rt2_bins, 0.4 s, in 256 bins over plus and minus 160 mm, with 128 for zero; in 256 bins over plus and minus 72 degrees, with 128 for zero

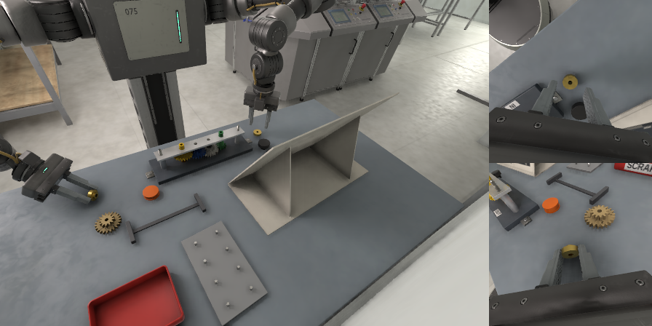R 486 -338 869, 48 66 -57, 81 -59 0, 27. L 464 215 904, -1 0 -100, 73 68 0, 46. Base. Camera 1010 -214 1401, -57 40 -71, 52 85 6

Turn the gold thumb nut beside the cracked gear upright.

0 129 131 134 102 147 125 216 128 128 128 128 128 128 149 128 128 128
